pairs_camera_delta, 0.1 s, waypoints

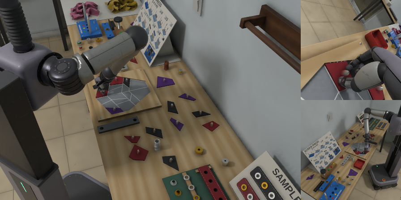R -245 -44 1494, 2 75 66, -60 -52 61, 9, tips 12 24 104, 13 55 105, 5 36 62, -8 34 55. Base. Camera 1002, -1 -73 -68

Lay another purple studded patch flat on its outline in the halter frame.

position x=+10 y=-22 z=-21 grip=-1 thumb thumb_x=+0 thumb_y=+0 thumb_z=+0 index index_x=+0 index_y=+0 index_z=+0 middle middle_x=+1 middle_y=+0 middle_z=+0 ring ring_x=+0 ring_y=+0 ring_z=-1 | base forward=+0 left=+0 turn_left=+0.0
